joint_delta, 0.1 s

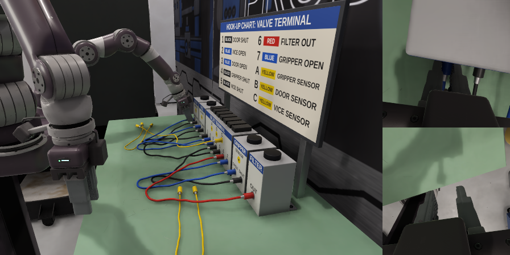R joints 52 14 6 126 0 33 -42, 249 -430 167, 0 0 -100, -18 -98 0, 30. L joints 16 59 3 75 15 22 -29, 628 326 49, 38 1 -93, -1 -100 -1, 14. Torso joints 733. Base. Camera 345 -841 448, 23 91 -35, 97 -25 -1

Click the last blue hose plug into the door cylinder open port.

R498501500499499501502500 L497518492474497508505486 B500500500
